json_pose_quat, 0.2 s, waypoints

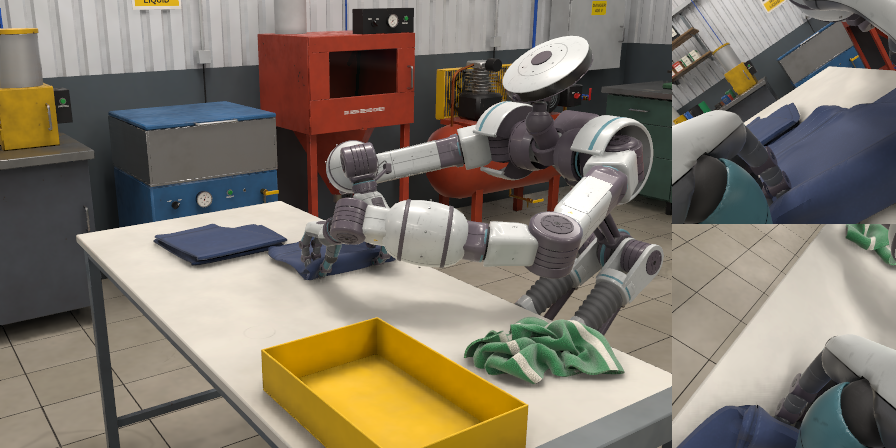R 696 -59 27, -1 -29 -96, -1 96 -29, 15, tips 21 39 153, 30 72 156, 5 75 155. L 874 -65 30, -1 -37 -93, -1 93 -37, 20, tips 22 -34 154, 30 -75 155, 6 -73 155. Base. Camera 1754 1447 658, -50 -81 -29, -85 53 -1
{"right": {"position": [0.696, -0.059, 0.027], "rotation": [0.005, 0.003, -0.989, 0.144], "gripper": 0.015, "thumb": [0.021, 0.039, 0.153], "index": [0.030, 0.072, 0.156], "middle": [0.005, 0.075, 0.155]}, "left": {"position": [0.874, -0.065, 0.030], "rotation": [0.004, 0.002, -0.982, 0.186], "gripper": 0.020, "thumb": [0.022, -0.034, 0.154], "index": [0.030, -0.075, 0.155], "middle": [0.006, -0.073, 0.155]}, "base": [0.000, 0.000, 0.000]}

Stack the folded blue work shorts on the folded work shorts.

{"right": {"position": [0.697, -0.062, 0.026], "rotation": [0.008, 0.003, -0.986, 0.166], "gripper": 0.000, "thumb": [0.021, 0.043, 0.153], "index": [0.030, 0.070, 0.155], "middle": [0.006, 0.074, 0.155]}, "left": {"position": [0.874, -0.068, 0.026], "rotation": [0.004, 0.002, -0.981, 0.194], "gripper": 0.001, "thumb": [0.021, -0.041, 0.153], "index": [0.030, -0.070, 0.155], "middle": [0.006, -0.067, 0.154]}}
